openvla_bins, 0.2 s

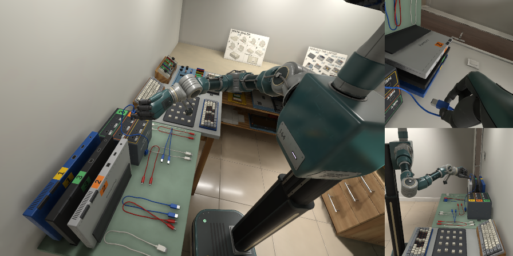R -204 -55 638, -97 10 21, -10 67 -74, 3, tips 17 34 124, 15 60 126, 7 45 62, -10 43 56, -22 42 51. Base. Camera 716, 16 -72 -68

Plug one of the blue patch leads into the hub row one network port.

118 139 140 128 128 128 1 128 128 128 128 128 128 128 128 128 128 128 128 128 128 128 128 128 128
